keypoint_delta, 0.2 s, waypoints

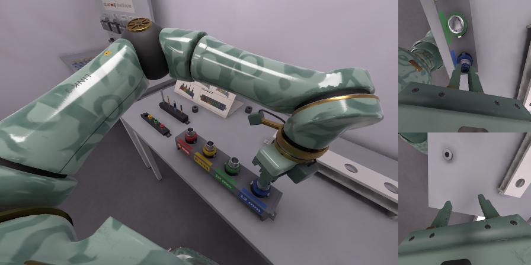R 454 258 -34, 1 100 0, 29 0 96, 62. L 166 307 143, 0 100 0, 93 0 38, 17. Base. Head 23 46. Camera 1311, 0 72 70, 100 0 0

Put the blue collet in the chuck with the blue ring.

R500500500 L499504500485501494517501507 B500500500 E500500
